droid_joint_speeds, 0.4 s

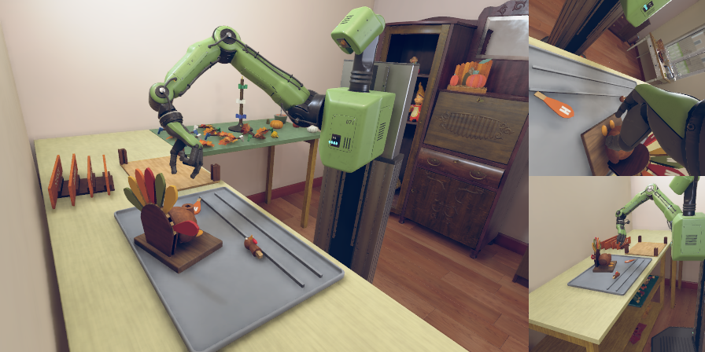R joints -35 137 92 60 29, 489 -311 164, 38 10 -92, -49 86 -11, 25, tips 15 19 124, 15 75 126, 6 43 75, -10 40 66. Torso joints 564. Base. Camera 1007 358 495, -75 -55 -37, -61 79 6

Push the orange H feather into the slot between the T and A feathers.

[-0.77, 0.23, -0.41, 0.49, -0.08, 0.74, 0.000, 0.000, 0.000, 0.000, 0.000, 0.000, 0.000, 0.000, 0.000, 0.000, 0.000, 0.000, 0.000, 0.000, 0.000, 0.000]
